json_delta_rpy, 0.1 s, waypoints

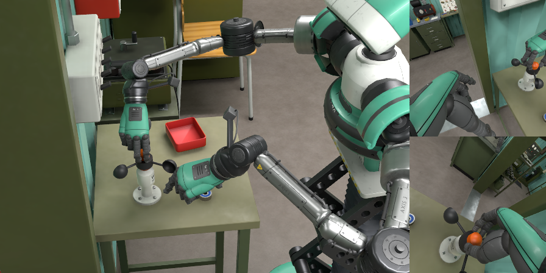R 586 -107 157, -1 0 -100, 12 99 0, 25, tips 24 27 125, 24 68 125, 4 64 124, -10 41 58, -22 40 52. L 484 151 256, -1 -41 -91, -100 0 1, 72, tips 15 12 123, 15 -106 124, 6 -44 74, -10 -40 67, -21 -39 60. Base. Camera 588 1137 1176, -10 -78 -62, -99 14 0

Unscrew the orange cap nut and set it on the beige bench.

{"right": {"position": {"x": -0.2, "y": -0.9, "z": -0.3}, "rotation": {"roll": -0.6, "pitch": -0.3, "yaw": -34.4}, "grip": 0.38, "thumb": {"thumb_x": -5.3, "thumb_y": -6.0, "thumb_z": 0.0}, "index": {"index_x": 0.0, "index_y": 4.6, "index_z": 0.0}, "middle": {"middle_x": 1.2, "middle_y": 7.4, "middle_z": 0.3}, "ring": {"ring_x": 0.1, "ring_y": 0.3, "ring_z": 3.3}, "little": {"little_x": 1.0, "little_y": -0.9, "little_z": 2.7}}, "left": {"position": {"x": -0.5, "y": -0.8, "z": 0.7}, "rotation": {"roll": -0.4, "pitch": -0.4, "yaw": 0.0}, "grip": 0.74, "thumb": {"thumb_x": -0.1, "thumb_y": -0.4, "thumb_z": 0.1}, "index": {"index_x": 1.0, "index_y": -0.1, "index_z": 0.5}, "middle": {"middle_x": 0.0, "middle_y": 0.0, "middle_z": -0.1}, "ring": {"ring_x": -0.1, "ring_y": 0.0, "ring_z": -0.4}, "little": {"little_x": 0.3, "little_y": 0.0, "little_z": 0.0}}, "base": {"forward": -0.1, "left": -0.1, "turn_left": 0.0}}
